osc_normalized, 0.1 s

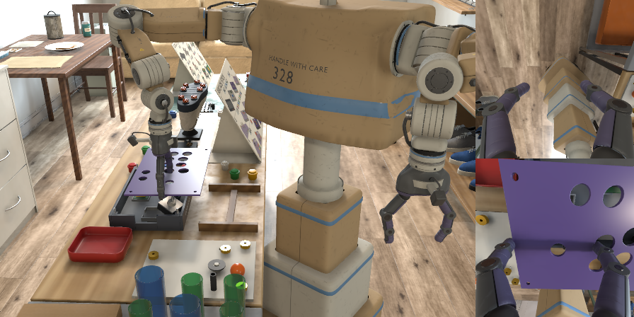R 300 -300 124, -1 1 -100, -79 -62 0, 116, tips 0 -68 147, 0 65 147. L 262 362 213, 0 0 -100, 67 -75 0, 78, tips 0 48 146, 0 -47 147. Base. Camera 1068 628 749, -68 -60 -43, -65 76 -2

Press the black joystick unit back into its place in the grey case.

[0.042, -0.072, -0.016, 0.000, 0.000, 0.000, -0.60, 0.000, 0.000, 0.000, 0.000, 0.000, 0.000, 0.000, 0.000, 0.000, 0.000, 0.000, 0.000, -0.24, 0.000, 0.000, 0.000, 0.000, 0.000, 0.000, 0.000, 0.000, 0.000]
